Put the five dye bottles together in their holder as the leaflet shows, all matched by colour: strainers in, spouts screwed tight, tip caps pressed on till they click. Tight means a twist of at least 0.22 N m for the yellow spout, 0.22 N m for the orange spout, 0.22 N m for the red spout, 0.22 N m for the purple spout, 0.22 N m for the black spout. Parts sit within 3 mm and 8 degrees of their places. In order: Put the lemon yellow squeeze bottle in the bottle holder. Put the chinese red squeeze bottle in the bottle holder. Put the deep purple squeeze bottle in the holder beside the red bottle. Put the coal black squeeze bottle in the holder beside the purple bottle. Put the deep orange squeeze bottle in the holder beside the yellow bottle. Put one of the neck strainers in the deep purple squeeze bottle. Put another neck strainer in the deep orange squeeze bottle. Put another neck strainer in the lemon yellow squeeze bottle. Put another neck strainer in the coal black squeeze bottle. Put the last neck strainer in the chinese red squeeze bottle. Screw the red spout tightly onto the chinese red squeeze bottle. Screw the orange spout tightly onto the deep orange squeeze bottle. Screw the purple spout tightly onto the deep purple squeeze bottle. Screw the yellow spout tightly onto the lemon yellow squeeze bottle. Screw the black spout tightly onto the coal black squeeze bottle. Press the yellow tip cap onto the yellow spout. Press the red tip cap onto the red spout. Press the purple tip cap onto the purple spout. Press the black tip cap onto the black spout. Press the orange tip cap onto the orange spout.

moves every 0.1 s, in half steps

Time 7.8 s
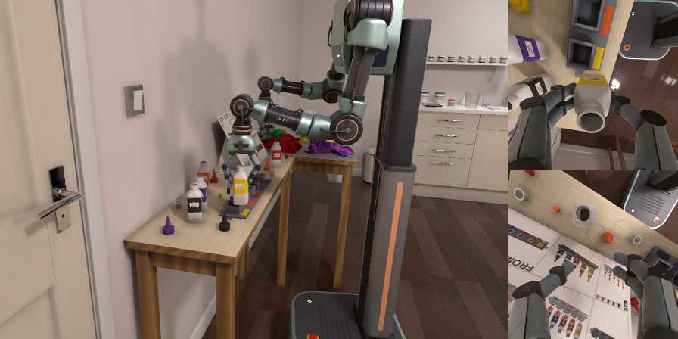C516 R517580691500600500526500404058t500462645i512537646m488537646e594527692 L491587537500600501599500488039t500527645i512471647m488471647e570542528

B502512441
B501510451
B501508465
B500504484
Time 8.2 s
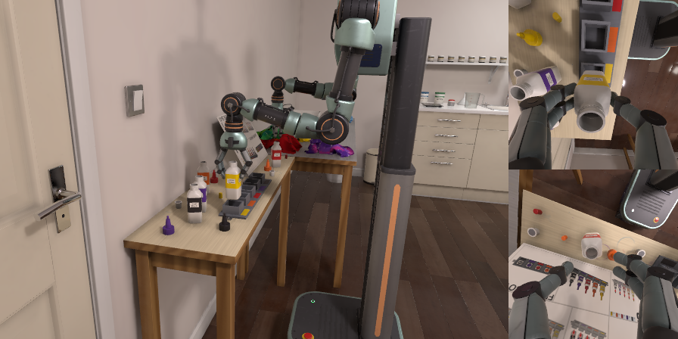C516 R531580698500600500514500401058t500462645i512537646m488537646e609527688 L485587548500600500597500476039t500527645i512471647m488471647e562542529

hold
hold
hold
hold
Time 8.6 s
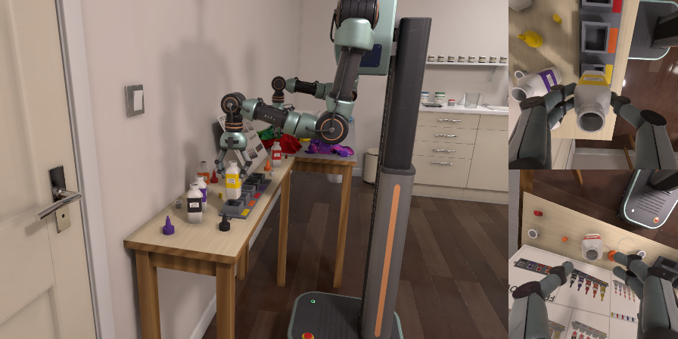C516 R531580698500600500514500401058t500462645i512537646m488537646e610527687 L485587548500600501597500476039t500527645i512471647m488471647e561542529

hold
hold
R503508499 L502508501
R504522500 L501520503500502500500
R504538500 L501530503
